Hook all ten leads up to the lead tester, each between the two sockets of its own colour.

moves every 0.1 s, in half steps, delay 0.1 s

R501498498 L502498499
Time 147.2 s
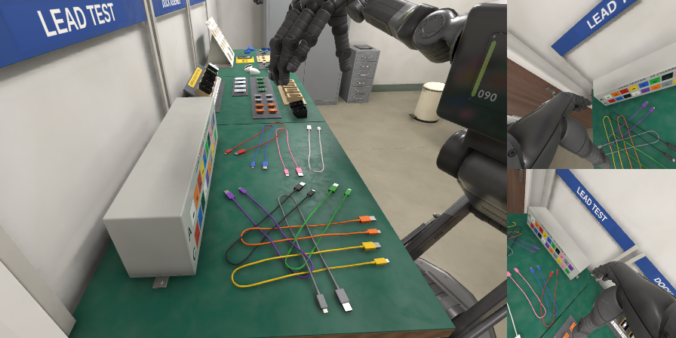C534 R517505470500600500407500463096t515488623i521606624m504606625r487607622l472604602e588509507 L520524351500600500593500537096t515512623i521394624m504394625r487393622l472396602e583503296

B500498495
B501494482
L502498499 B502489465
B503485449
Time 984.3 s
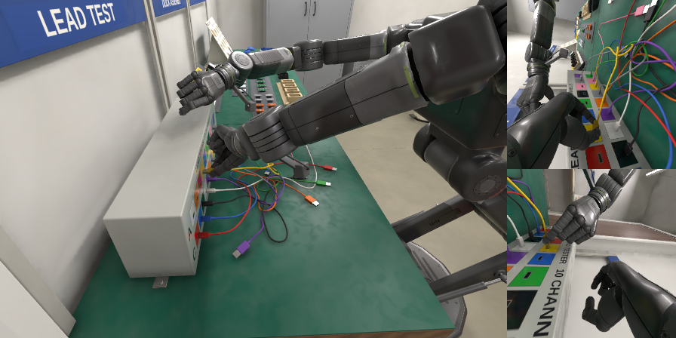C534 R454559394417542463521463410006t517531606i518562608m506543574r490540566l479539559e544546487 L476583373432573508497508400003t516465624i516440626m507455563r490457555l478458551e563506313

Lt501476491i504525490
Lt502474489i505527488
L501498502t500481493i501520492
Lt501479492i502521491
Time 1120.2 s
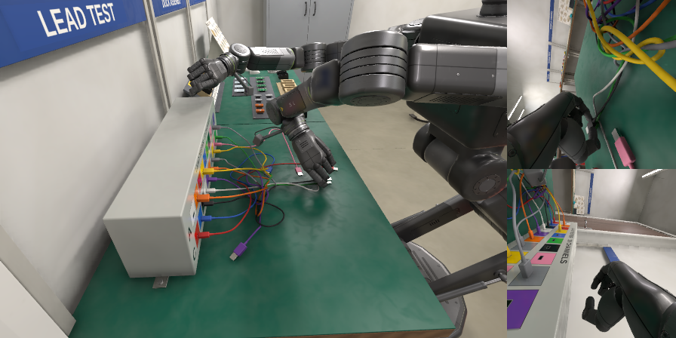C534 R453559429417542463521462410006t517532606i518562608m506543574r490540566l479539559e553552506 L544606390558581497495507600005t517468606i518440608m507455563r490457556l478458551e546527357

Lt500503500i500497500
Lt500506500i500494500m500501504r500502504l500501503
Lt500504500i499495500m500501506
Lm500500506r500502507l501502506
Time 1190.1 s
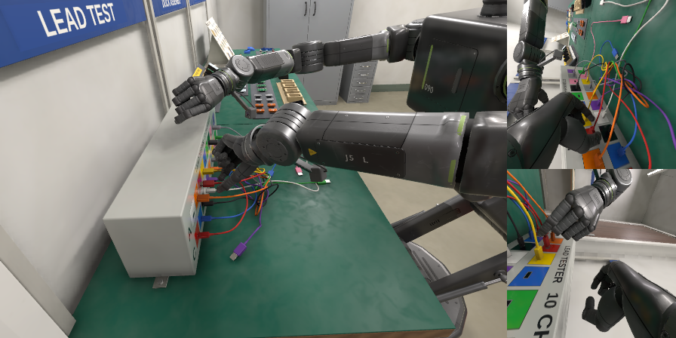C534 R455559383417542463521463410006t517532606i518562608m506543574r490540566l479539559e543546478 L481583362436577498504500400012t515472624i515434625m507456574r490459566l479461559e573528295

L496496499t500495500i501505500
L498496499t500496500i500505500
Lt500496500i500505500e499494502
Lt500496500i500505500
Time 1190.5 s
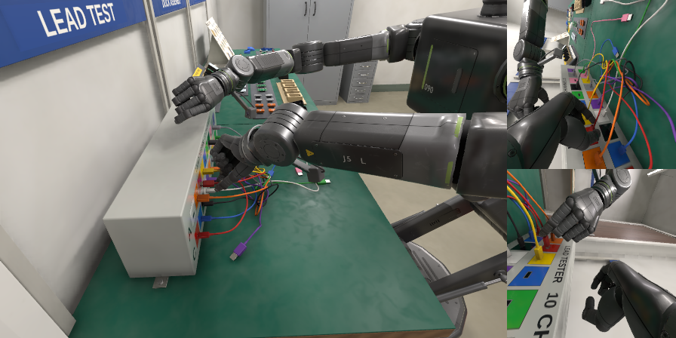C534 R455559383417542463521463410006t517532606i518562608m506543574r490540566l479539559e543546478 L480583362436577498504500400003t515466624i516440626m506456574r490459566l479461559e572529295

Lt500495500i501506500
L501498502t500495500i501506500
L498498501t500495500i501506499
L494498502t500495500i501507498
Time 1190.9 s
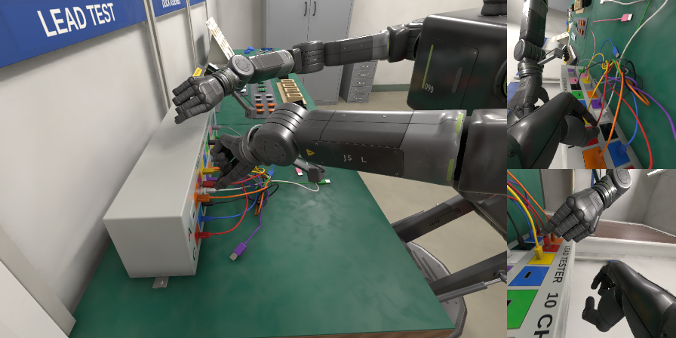C534 R455559383417542463521463410006t517532606i518562608m506543574r490540566l479539559e543546478 L480583362436577498504500400000t515461625i516446626m506456574r490459566l479461559e572528296

L490500501t499493499i500503499
L488500502t500493498i501508498
L485500500t500486494i502516494m500500497r500500498l500500498
L485498500t501479491i504524490r500500497
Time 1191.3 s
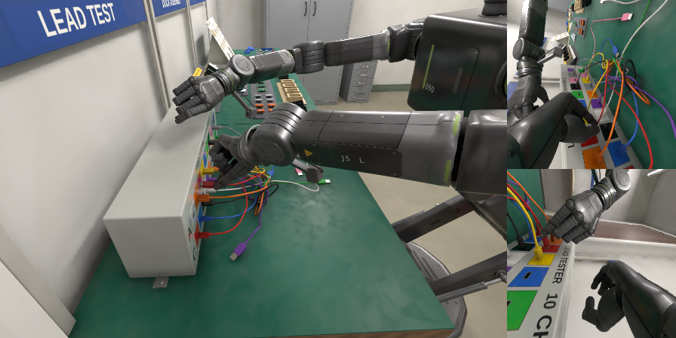C534 R455559383417542463521463410006t517532606i518562608m506543574r490540566l479539559e543546478 L480584362436577498503500400000t516460625i516445626m506456574r490459566l479461559e571528296

L484496501t501477490i504523490m500500497l501500497
L484496501m500500497r500500497
L484500501m500500497r500500497l501499498
L484496503m500500497l500500498
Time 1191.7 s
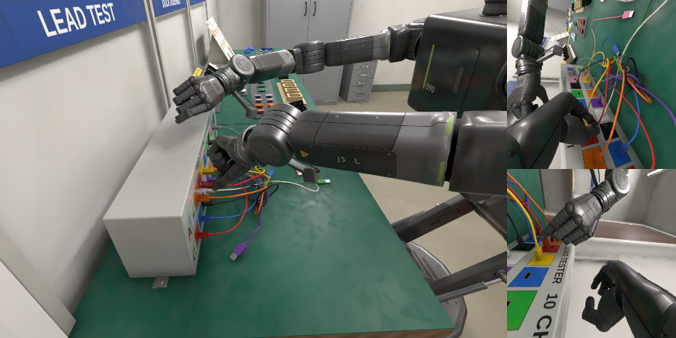C534 R455559383417542463521463410006t517532606i518562608m506543574r490540566l479539559e543547478 L478584362437577498503500400000t517461625i517448626m506456570r490460562l479461556e570529297

L484500501m500500497r500500497l500500498
L482498501m500500497l500500498
L482498497m500500497r500499497l500499498
L482498495m500500497l500499498
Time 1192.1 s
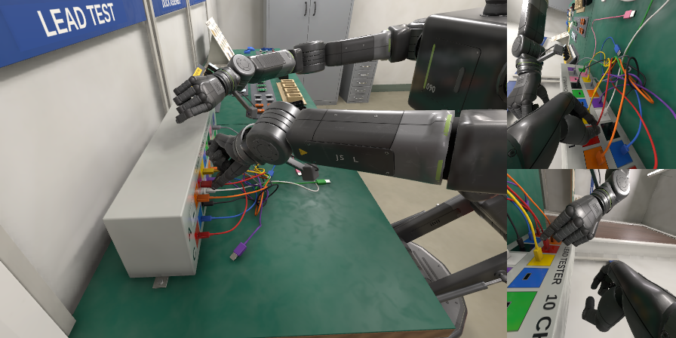C534 R455559383417542463521463410006t517532606i518562608m506543574r490540566l479539559e543547478 L478583362437577498503500400000t517461625i518448626m507456566r491460559l479460554e570529298

L481502493m500499498
L482504495m500499498r499499499l500499499
L482504497r499499499l500499499
L481502499
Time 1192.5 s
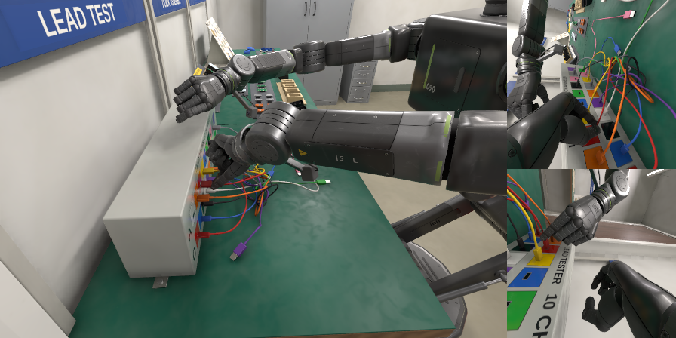C534 R456558383417542463521463410006t517532606i518562608m506543574r490540566l479539559e543547478 L478583362437577498503500400000t517461625i518448626m507455563r490458557l478459552e570529298

Lr500499499
L483500499
hold
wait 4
L481502499
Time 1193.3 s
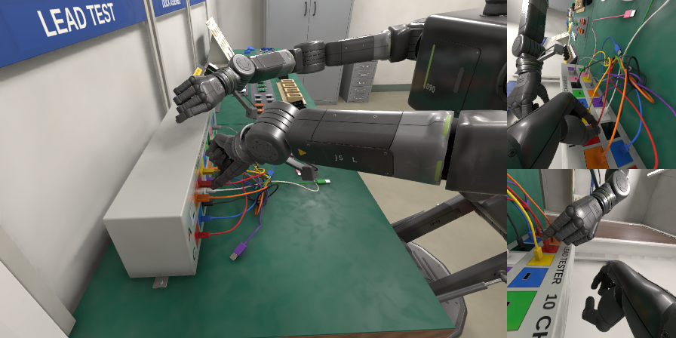C534 R455559383417542463521463410006t517532606i518562608m506543574r490540566l479539559e543547478 L478583362437577498503500400000t517461625i518448626m507455562r490457556l478458551e570529298

hold
L481500499
L481498499
L480498498
L482500495
L482502495
L480504496
L480502498
hold
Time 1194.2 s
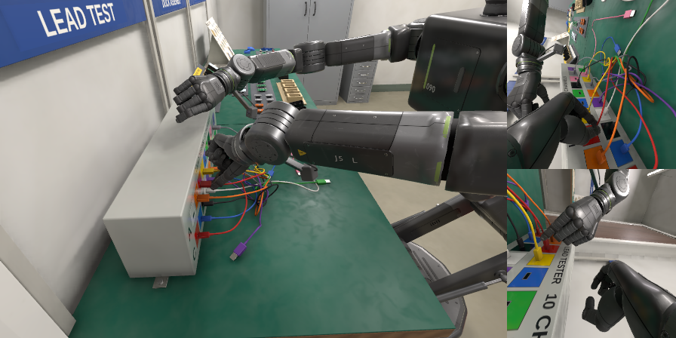C534 R455558383417542463521463410006t517532606i518562608m506543574r490540566l479539559e543547478 L478583362437577498503500400000t517461625i518448626m507455562r490457556l478458551e570530298

hold
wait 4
L491500497t500480492i502520491m500500501
L499500496t499493497i500506497m500501505r500501502l501502502
L501502498t498507499i498491499m500503508r500502505l500501505
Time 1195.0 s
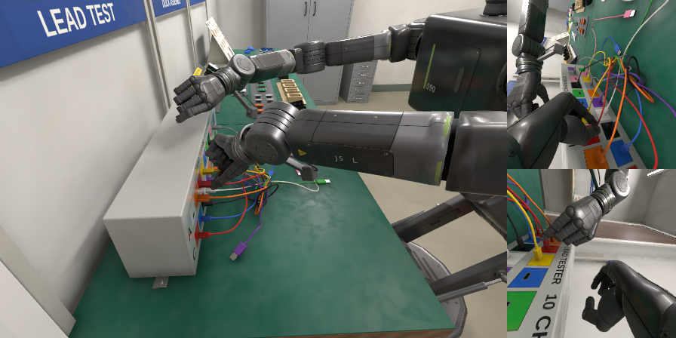C534 R455558383417542463521463410006t517532606i518562608m506543574r490540566l479539559e543547478 L478583362437577498503500400000t517461625i518448626m507455563r490457556l478458551e570529298

L502502499t498513499i497486499m500501507r500502509l500502505
L504498501t498515500i498485499m500500506
L513494502t499509500i498487499m500500502l500500502
L532480503t499502500i499496500m500500502r500500502l501500502e517476487
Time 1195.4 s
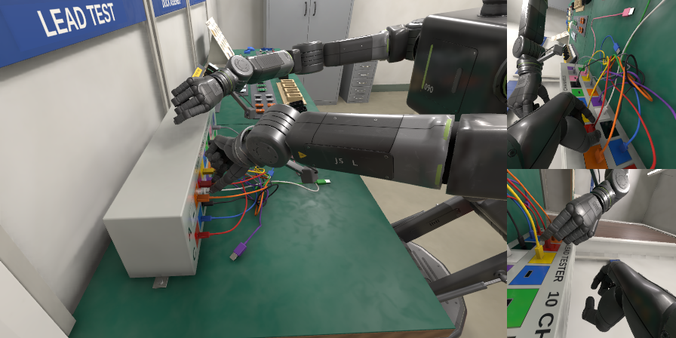C534 R454559383417543463521463410006t517532606i518562608m506543574r490540566l479539559e543546478 L478584361436577498504500400011t515472624i516435625m507457571r490460564l478461556e571529297

L550470499498496501500t500499500i500501501m500500502e527464479
L562462485499484502500l500500502e545444470
L569464473499474504500l500500502
L567468467501472504500
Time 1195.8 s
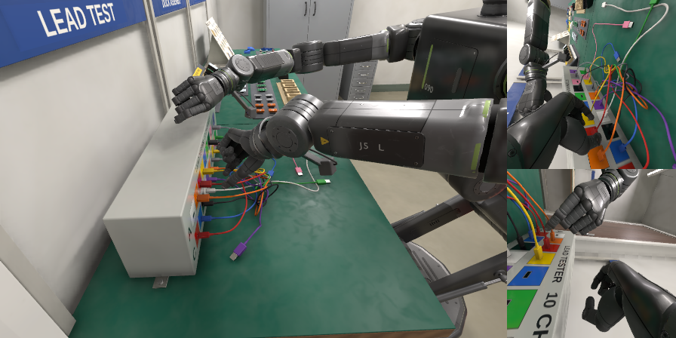C534 R455559383417542463521463410006t517532606i518562608m506543574r490540566l479539559e543546478 L486579360435576495508499400015t515474624i515432625m507457574r490460566l479461558e577522292

L556474472501476502500
L535484483501484502500
hold
hold
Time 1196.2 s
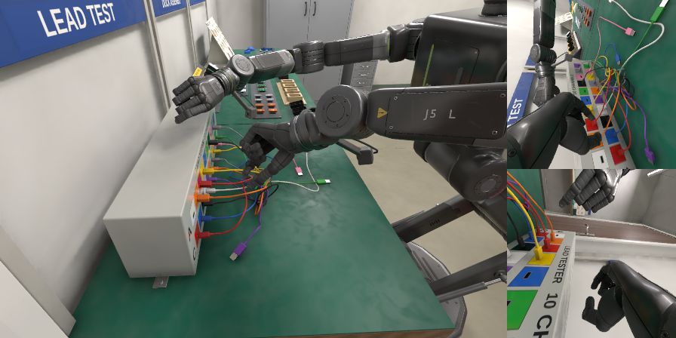C534 R455559383417542463521463410006t517532606i518562608m506543574r490540566l479539559e543546478 L497574354435574484524500403014t515474624i515432625m507457574r490460566l479461560e587517286

hold
hold
Lt500501501i500498501
Lt500509502i499489502
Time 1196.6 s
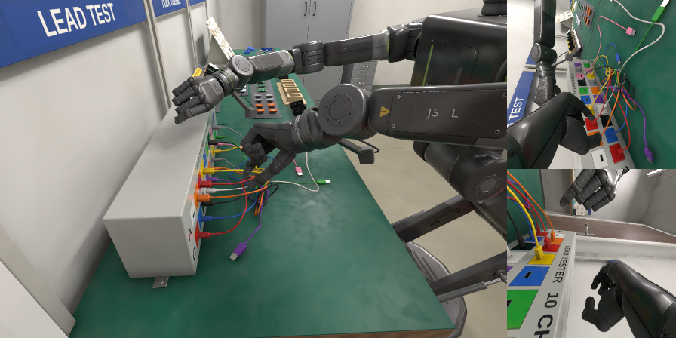C534 R455559383417542463521463410006t517532606i518562608m506543574r490540566l479539559e543546478 L497574354435574484524500403014t515474624i515432626m507457574r490460566l479461560e587517286

Lt500523502i499476501
Lt500532499i500469498
Lt500529497i501475496
hold
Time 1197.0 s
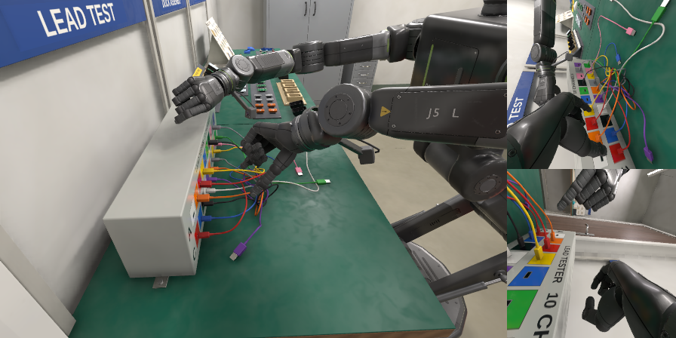C534 R455559383417542463521463410006t517532606i518562608m506543574r490540566l479539559e543546478 L497574354435574484524500403056t515500626i514403626m507457574r490460566l479461560e587517286

hold
hold
Li500499500
hold
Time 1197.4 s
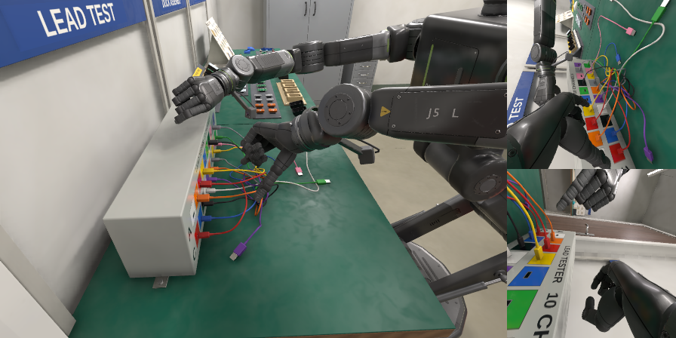C534 R455559383417542463521463410006t517532606i518562608m506543574r490540566l479539559e543546478 L497574354435574484524500403071t515512623i515395624m507457574r490460566l479461560e587517286

hold
hold
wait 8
L503502495501492498500t500494502i500502501
L504508486503484495500t500488502i500507502
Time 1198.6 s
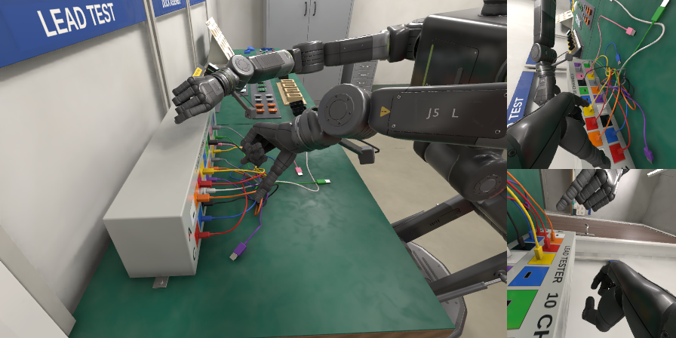C534 R455559383417542463521463410006t517532606i518562608m506543574r490540566l479539559e543546478 L497574354435574484525500403072t515512623i515394624m507457574r490460566l479461560e587517286

L506514477504476493500t500485501i500511502
L507518475503472491500t500489500i500512501
L506520473505470488500t500492499i500511500
L506520473505468488500t500490500i500510500
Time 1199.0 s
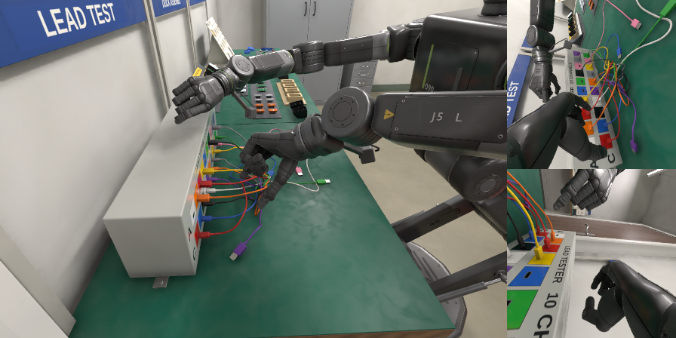C534 R455559383417542463521463410006t517532606i518562608m506543574r490540566l479539559e543546478 L498578348443579476541501409049t515496625i515408626m507457574r490460566l479461560e588519285

L506522471505468490500t500487500i500510500
L504522472505468490500t500488500i500510500
L495530470507470488500t500490500i500510500
L486536473510472484500t500492500i500512500e482502510
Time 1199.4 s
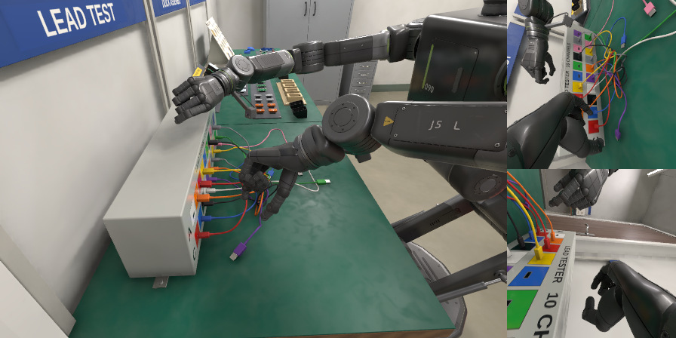C534 R455559383417542463521463410006t517532606i518562608m506543574r490540566l479539559e543546478 L499583342456584468560501420029t515482625i515421626m507457574r490460566l479461560e588522285

L474544477512476486500t500492500i500511500
L467544481512478486500t500497499i500506499
L470538484509484489500i499503500
L478526490508488491500t500499499i500503499
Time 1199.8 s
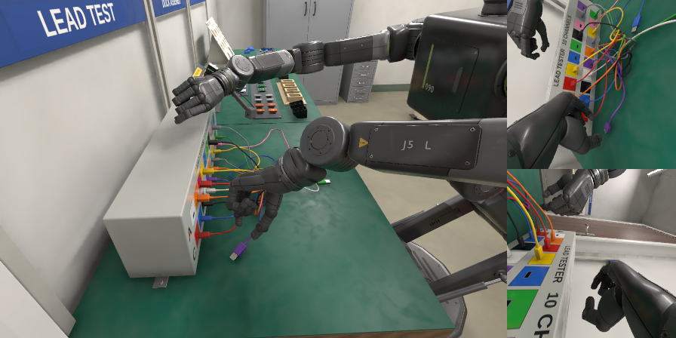C534 R455559383417542463521463410006t517532606i518562608m506543574r490540566l479539559e543546478 L494592337470590469572500431015t515475624i515432625m507457574r490460566l479461560e584523287

L491514497t501491499i501510498m500500498r500500498l500500499
L498504501t500500501i500501500m499500500r499500500l501500500
L502500501t500500501i500501500r500500501
L502500501i499496501m500500501r500500501
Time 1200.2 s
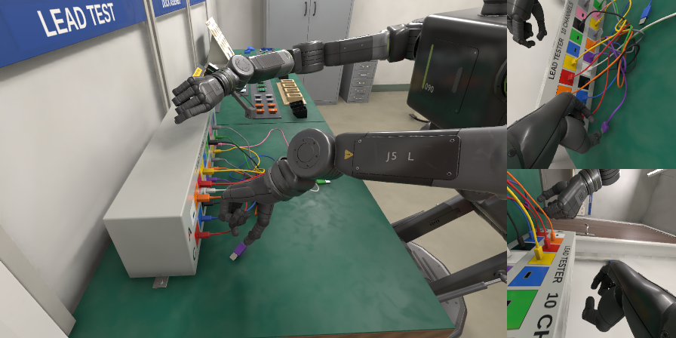C534 R455559383417542463521463410006t517532606i518562608m506543574r490540566l479539559e543546478 L492595336474592470575500433010t515472624i516437625m506457574r490460566l479461559e581525289

L502502501
L502502501
Li500499500
L503500503
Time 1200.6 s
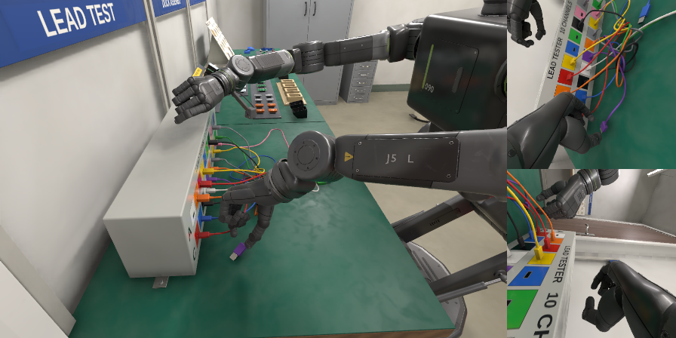C534 R455559383417542463521463410006t517532606i518562608m506543574r490540566l479539559e543546478 L492596336474592470575500433012t515473625i515434625m506457574r490460566l479461560e581525289

L503500503
L501502502
L501500502
L501500502
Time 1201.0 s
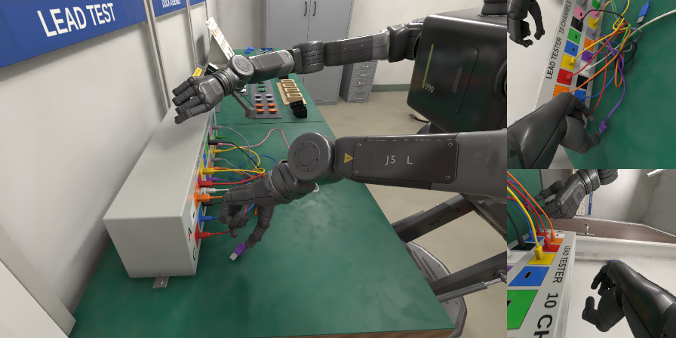C534 R455559383417542463521463410006t517532606i518562608m506543574r490540566l479539559e543546478 L492597336474592470575500433012t515473624i515434625m506457574r490460566l479461560e581525289

L502500501
L502500501
L502500501
hold
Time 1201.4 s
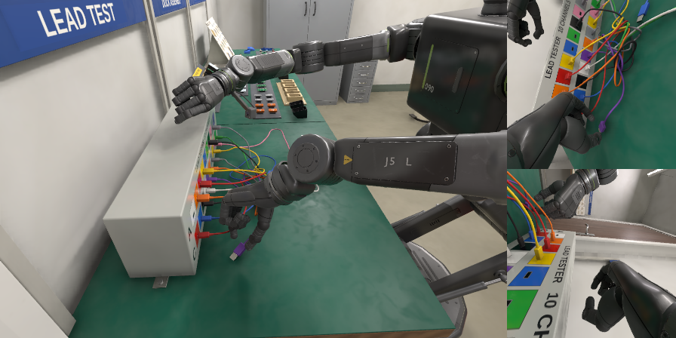C534 R455559383417542463521463410006t517532606i518562608m506543574r490540566l479539559e543546478 L492597336474592470575500433012t515473624i515434625m506457574r490460566l479461560e581526289

hold
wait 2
L501504504500504500500
L501512504500508500500
L502510501
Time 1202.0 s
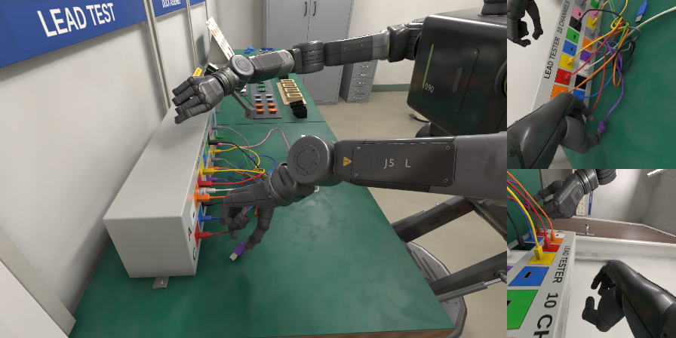C534 R455559383417542463521463410006t517532606i518562608m506543574r490540566l479539559e543546478 L492598336473592471573500432012t515473624i515434625m506457574r490460566l479461560e581526289

hold
L502498501
hold
hold
L501504502
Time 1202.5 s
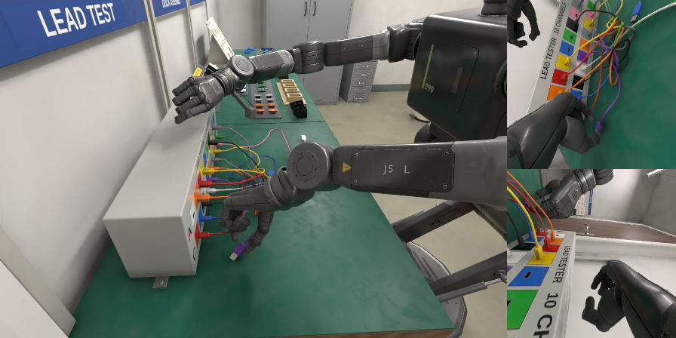C534 R455559383417542463521463410006t517532606i518562608m506543574r490540566l479539559e543546478 L492600336473592471572500431012t515473624i515434625m506457574r490460566l479461560e581526289

L501512502
L502514501
L502510501
L502506501
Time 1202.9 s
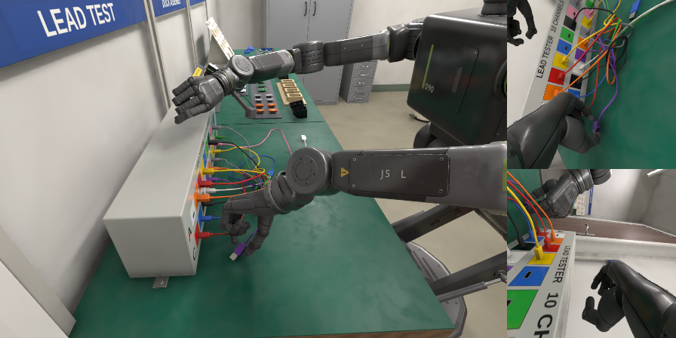C534 R455559383417542463521463410006t517532606i518562608m506543574r490540566l479539559e543546478 L492602336473592471572500431012t515473624i515434625m506457574r490460566l479461560e580527289

hold
hold
L501498502i499499500
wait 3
Lt500494500i501505500
hold
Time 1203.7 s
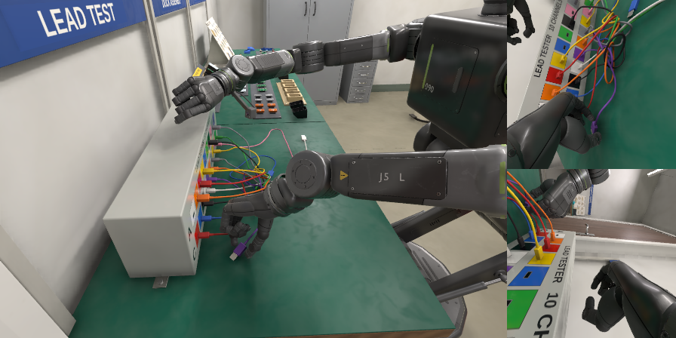C534 R455559383417542463521463410006t517532606i518562608m506543574r490540566l479539559e543546478 L492603336473592471572500431012t515473624i515434625m506457574r490460566l479461560e580528289

Lt500495500i501505500
Lt500495500i500505500
Lt500499500i500501500
Lt501488496i502511496m500500499r500500499l500500499
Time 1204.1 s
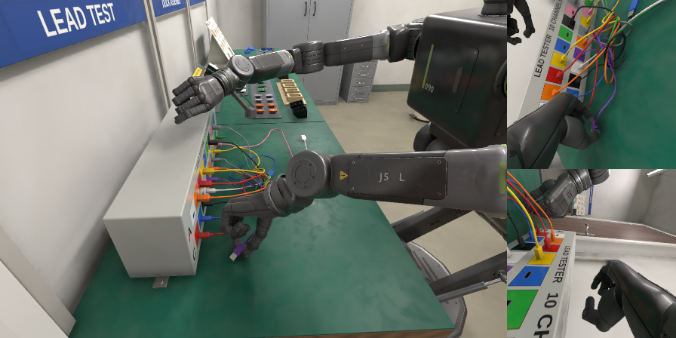C534 R455559383417542463521463410006t517532606i518562608m506543574r490540566l479539559e543546478 L492603336473592471572500431005t515467625i516439626m506457574r490460566l479461560e580528289

Lt502477491i504522491m500500497r500500497l500500497
Lt503470487i505529487
Lm500500497r500500497l501500497
Lt504472488i504528487m500500497r500500497
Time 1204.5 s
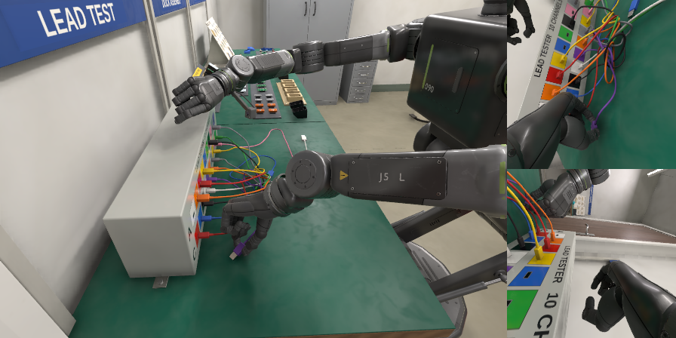C534 R455559383417542463521463410006t517532606i518562608m506543574r490540566l479539559e543546478 L492603336473592471572500431001t514465624i517441625m507457571r490460564l479461557e580528289

Lm500500497r500500497l501500498
Lm500500497r500500497l500500498
hold
Lm500500497r500499497l500500498
L503494503
L503490503m500500497l500499498
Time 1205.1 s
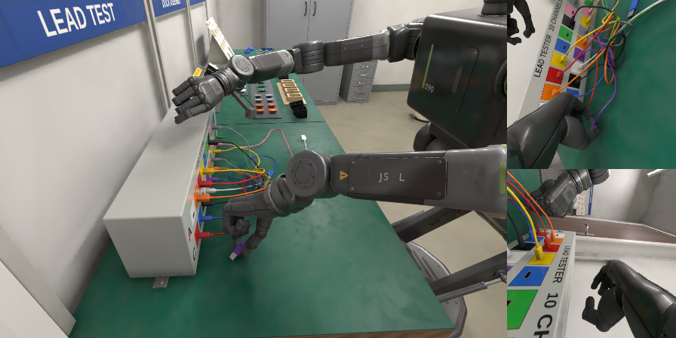C534 R455559383417542463521463410006t517532606i518562608m506543574r490540566l479539559e543546478 L492603336473592471572500431002t514465624i516441625m507456566r490460559l479460553e580528289

L502484501
L502482501m500499498r500499499
L502478501e502488499
L501472502m500499499r499499499l500499499e499482502
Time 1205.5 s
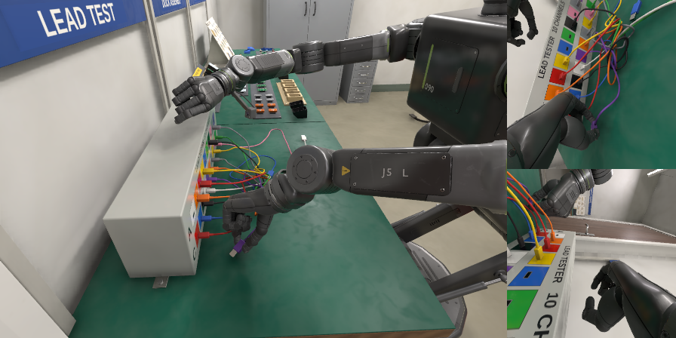C534 R455559383417542463521463410006t517532606i518562608m506543574r490540566l479539559e543546478 L492601336473592471572500431002t514465624i516441625m507456563r490459557l479460552e580527289

L501474502
hold
Lr500498499
hold
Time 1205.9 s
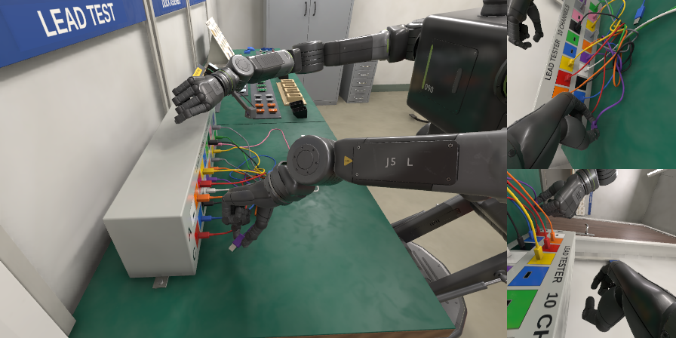C534 R455559383417542463521463410006t517532606i518562608m506543574r490540566l479539559e543546478 L492597336473592471572500431002t514465624i516441625m507455563r490457556l478459551e581525289

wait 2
R500500527500502500500 L510484512495508506500
R500502554499502498500 L517470520492514509500
R496504585501502496500e513504557 L523458528491520511500
R498504597500502494500e517504562 L524456532490522514500
